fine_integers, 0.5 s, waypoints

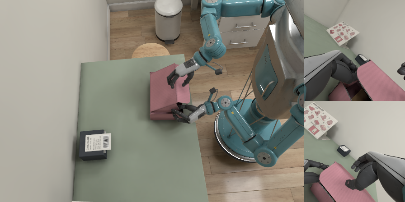R 555 66 187, 26 20 -95, 93 21 30, 38, tips 15 20 124, 21 73 126, 4 74 125. L 571 149 101, 90 -40 -17, -41 -91 0, 1, tips 17 -37 124, 22 -53 126, 5 -53 125. Base. Camera 646 623 1143, 3 -45 -89, -100 2 -4
55493,6641,18742,18682,23740,4857,3843,1511,2012,12428,2131,7346,12564,409,7364,12542,57108,14903,10077,21674,-4668,18245,91,1663,-3711,12437,2189,-5255,12634,456,-5350,12497,0,0,0

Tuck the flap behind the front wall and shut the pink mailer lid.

55183,6221,17848,19349,23082,4872,3877,1523,2006,12429,2126,7346,12561,413,7347,12537,57152,14457,10174,21284,-5274,17915,0,1722,-3709,12420,2188,-5348,12632,410,-5240,12453,3,7,-2
